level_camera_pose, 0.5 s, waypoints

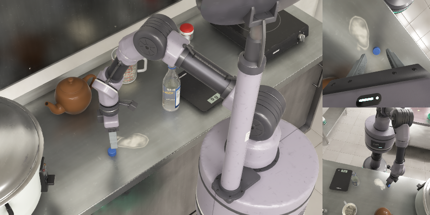R -155 1464 1200, 2 100 0, 13 0 -99, 60. Camera 1553, 1 74 68, 100 -1 0
R461866550502600500513500401060

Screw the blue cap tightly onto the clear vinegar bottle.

R459884550500600500513500401060
